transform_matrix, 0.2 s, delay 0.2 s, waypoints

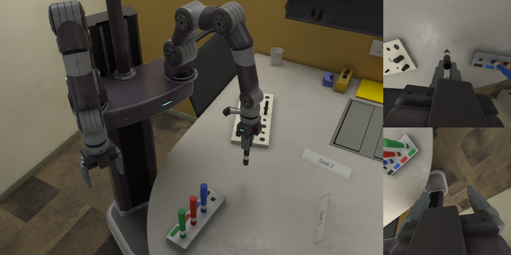R 342 -263 318, 0 0 -100, 0 -100 0, 94. L 385 277 202, 1 2 -100, 35 -94 -1, 18. Base. Camera 1148 -443 1184, -64 40 -65, 54 84 -1
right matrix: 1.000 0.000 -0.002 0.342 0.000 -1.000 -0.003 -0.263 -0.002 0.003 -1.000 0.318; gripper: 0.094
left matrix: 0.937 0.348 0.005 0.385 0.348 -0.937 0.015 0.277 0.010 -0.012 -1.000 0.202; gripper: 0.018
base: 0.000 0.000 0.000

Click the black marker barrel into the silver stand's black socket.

right matrix: 1.000 0.000 0.000 0.342 0.000 -1.000 -0.001 -0.262 0.000 0.001 -1.000 0.318
left matrix: 0.939 0.343 0.010 0.411 0.343 -0.939 0.002 0.180 0.010 0.002 -1.000 0.221; gripper: 0.000
